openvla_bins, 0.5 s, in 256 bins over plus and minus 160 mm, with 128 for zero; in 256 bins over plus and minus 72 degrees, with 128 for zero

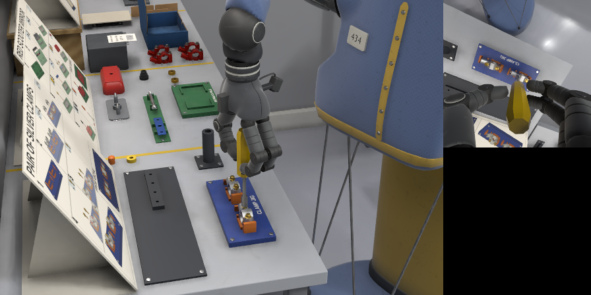R 41 30 1329, 3 87 49, 54 40 -74, 30, tips 0 -27 158, 15 25 160, -15 26 160. Base. Camera 813, -2 -87 -49

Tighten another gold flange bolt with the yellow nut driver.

127 129 127 125 49 84 51 128 128 128 128 128 128 128 128 128 128 128 128
